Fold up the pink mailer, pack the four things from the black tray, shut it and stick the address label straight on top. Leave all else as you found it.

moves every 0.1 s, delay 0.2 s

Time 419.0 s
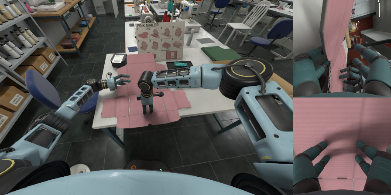C554 R501631326500600501516501401060t519462631i519538631m481538631r481462631e568549299 L469619369596510527517404478050t519533631i519466631m481468631r481533631e411595279 E503553

L501497502502500501500t500513500i500488500m500498500r500513500
L502494506505501502500t500525500i500476500m500482502r500525500
R502507499 L503490504510501503500i500477500m500477501
Rt500502500 L504487497514502504500m500478500
L504486489518502505500m500484498
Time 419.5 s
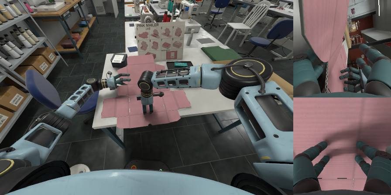C554 R501631326500600501516500401060t519461631i519537631m481538631r481462631e568550299 L469618370596510527518405474080t519549632i519453632m481457632r481547632e412594280 E503553

L505485484520502506500i500497499m500489498
L505487483520503506500i500499500m500493498e484501486
Ri500502501m500499501 L505490485517503505500r500501500
L504493487515503504500m500499500
L504494488513503503500i500502501m500502501
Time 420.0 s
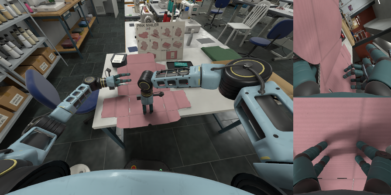C554 R501631327500600500515500401060t519462631i519538631m481538631r481462631e568550299 L471613366596511527523415453101t519558631i519440630m481437630r481557631e407595276 E503553

Ri500502500 L504494488513503503500i500503501m500503501
L504495488513504503500i500504501m500504501
Rt500502500r500495500 L504495487514504503500m500505501
L504496487514505503500i500505502m500505501
Rm500498500 L504496485516506503500m500505501
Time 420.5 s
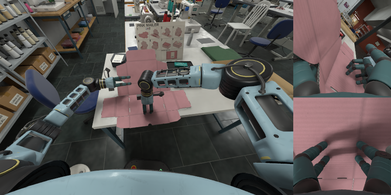C554 R502631327500600500515500401060t519462631i519538631m481538631r481462631e568550299 L472610361596510526525428435102t519558631i519439630m481437630r481558631e404596272 E503553

Rr500496501 L504496483519507504500i500505502
Rr500497501 L504497480521508504500i500506501m500504500
Rr500498501 L504498478522509504500m500504500
L503499478522510503500m500504501
Rm500499500r500499501 L502500478522511502500m500504501
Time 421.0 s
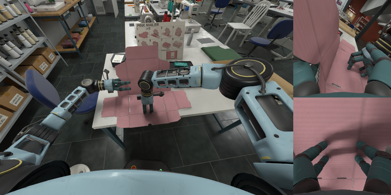C554 R502631327500600500515500401060t519462631i519538631m481538631r481460631e569550299 L472609354597509521523447418101t519558631i519441631m481441631r481558631e402597268 E503553

L501501479520511502500i500504501
Rr500500501 L501502480518511502500e499500499
L501503482517511502500e500499501
Rr500501500 L500504482517511502500i500502501
L500504486514509502500
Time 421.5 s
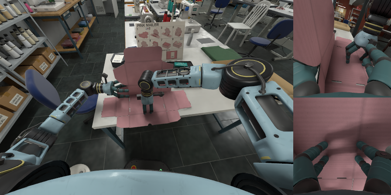C554 R502631327500600500515500401059t519463631i519538631m481538631r481460631e569550299 L472610345599508509511477403098t519558631i519443631m481442631r481558631e402598265 E503553

hold
Rt500500501r500502500 L501501496504503501500i500501501
hold
Lm500503501
Rt500499500r500503500 Li500501500
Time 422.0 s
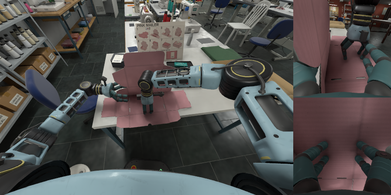C554 R502631327500600500515500401059t519463631i519538631m481538631r481460631e568550299 L472611341600509502502492400098t519558631i519443632m481442631r481558631e402598265 E503553

R502506497500500500500 L501501498501502501500t500507500i500493500m500496502r500507500
R502505496503500501500 L499502495504507501500t500508500i500490500m500493501r500508500
R502504495508500501500i500503500r500503500 L497503491508512501500t500507500i500490499m500493501
R502502494513500502500r500502500e507487498 L496504488510515502500i500493499m500495500
R502501492517500502500r500499500 L495505486511516502500i500496499m500497500
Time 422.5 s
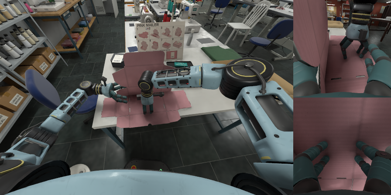C554 R502631326500600501515501401059t519462631i519537631m481537631r481462631e569549299 L472611340600509499500494400109t519563631i519438632m481438632r481563631e402598266 E503553

R503500492519500502500i500505501m500501501r500499500 L495506485511516503500
R503500491519500502500m500502501 L494506485511516503500i500501500
R503500491519499503500i500507501m500503501 L494506486511517503500m500504501
R503501490519499503500i500508501m500504501 L494506487511517503500i500503501
R503501490520500503500i500509501m500505501 L494506489511518504500i500504501m500507502
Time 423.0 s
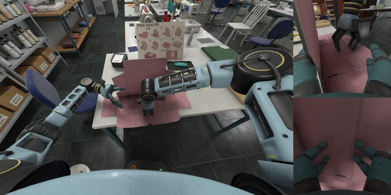C554 R502629325497598522514522404056t519462631i519534630m481535630r481462631e571543298 L469613334597514479478509403112t519566631i519430630m481429630r481566631e404597271 E503553

R503501490520500502500i500510501m500506501 L494506491511518505500i500505502m500508502
R503501490520500502500i500512501m500508502 L494506492511519506500i500506502m500510503
R503501491519500502500i500514501m500509502 L495506493511519506500i500506502m500510503
R503502491519500503500i500515501m500510502 L495505494511519507500i500506502m500511504
R502502492519500503500i500516501m500512502 L495505496511518508500i500506502m500511504
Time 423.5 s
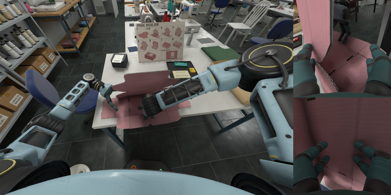C554 R502627322493588547513547413055t519462631i519533631m481533630r481462631e572539298 L466616330588524459454523414112t519566631i519430630m481429629r481566631e407594277 E503553

R502503492520500503500m500514501 L496505497511517509500m500512504e506484517
R502502493520500503500i500516500 L496504498512516509500i500502501e503481516
R502502493520500503500i500517500m500513500 L496504499512516509500i500499500m500509503e501479515
R501502493519500503500m500514500 L496504499512516509500i500497499e501480514
R501503493519500503500i500517499m500514500 L497504499511515510500m500508503e501481513
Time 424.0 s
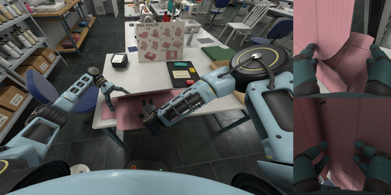C554 R503625319489570570511571430056t519462631i519535631m481535631r481462631e568541298 L463619328570543443430529435112t519566631i519437632m481434631r481566631e410589284 E503553

R502503493519500503500i500518499m500514500 L498503499512514511500m500507503e499482510
R502503493519500503500m500515500 L498503499512513511500
R501503493518500503500i500518499 L499502498512512511500m500505502
R501504495514500502500i500518499m500515499 L500503498512510511500e496488504
R501504497509500502500i500519499 L501503497511509512500
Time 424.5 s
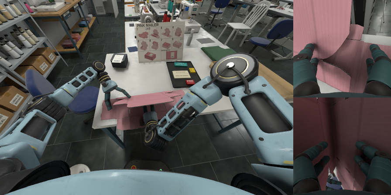C554 R503624317487551585508586449058t519462631i519536631m481536631r481462631e561547300 L461621328552560439415528454112t519566631i519434631m481435631r481566631e410581289 E503553

Rm500516499 L501503496510509512500e497487504
L502503496508509511500
L502504496505507508500i500502501
Ri500520499m500517499 L502504496500503503500m500510504
Ri500520498 L503502497492497495500
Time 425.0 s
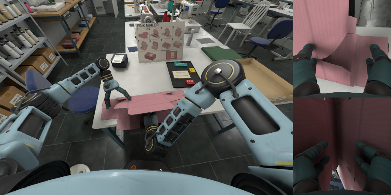C554 R503624316486540591506592460058t519462631i519536631m481536631r481462631e556551300 L460621329534577446407520470112t519566631i519432630m481432630r481566631e408576290 E503553

L503501498484490486500i500504501m500511504
L505498499479483481500i500504501m500511504
Ri500521498m500518498 L505496499476477479500i500502501m500510504
L507493500475471479500i500499500
Ri500521498 L509492500474468481500
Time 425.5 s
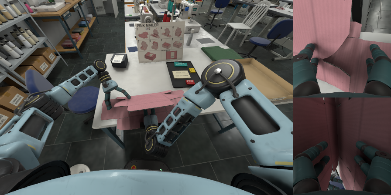C554 R503624316486540591506592460058t519462631i519537631m481537631r481462631e556551300 L461621328551562440415527455112t519566631i519435631m481436632r481566631e409578289 E503553

Ri500521498m500518498 L512490502474464483500m500503501
L514488503474462485500m500501500
Ri500521498 L515487506475461488500m500498499
Rm500518499 L514486509474463491500m500497499
Rm500519499 L511486514473471493500m500497499
